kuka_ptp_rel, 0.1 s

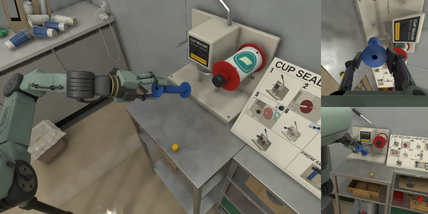R joints -77 91 64 138 -63 -75 38, 718 30 1011, 83 -7 -56, 54 -18 82, 61. Torso joints 597. Base. Camera 509 -387 1446, 30 59 -75, 81 -58 -13

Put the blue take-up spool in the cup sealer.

PTP_REL {A1 -2.47, A2 -3.20, A3 1.30, A4 0.70, A5 4.60, A6 2.79, A7 0.76}
GRIP(49.9)
